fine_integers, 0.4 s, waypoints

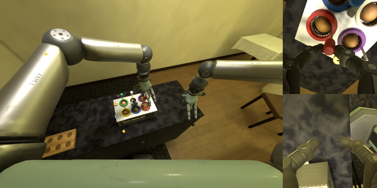R 481 -304 1038, 0 -2 -100, -98 -20 0, 34, tips 0 -27 145, 23 101 130, 0 25 147, -23 101 131. L 528 -24 1085, -12 -5 -99, 75 65 -12, 11, tips 0 14 143, 23 -78 145, 0 -15 146, -23 -78 145. Base. Head 0 52. Camera 132 -2 1613, 62 0 -79, 0 -100 0
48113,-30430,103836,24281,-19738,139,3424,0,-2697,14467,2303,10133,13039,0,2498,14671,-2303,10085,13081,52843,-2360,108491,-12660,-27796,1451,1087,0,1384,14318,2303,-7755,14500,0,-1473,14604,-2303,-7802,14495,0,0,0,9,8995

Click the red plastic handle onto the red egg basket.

48108,-30433,103842,24284,-19743,136,3466,0,-2689,14475,2303,10285,12893,0,2493,14672,-2303,10316,12855,52788,-2412,110488,-12647,-27777,1468,16,0,-1692,12523,2303,-7793,14503,0,3320,11001,-2303,-7830,14498,0,-2,3,-7,8995
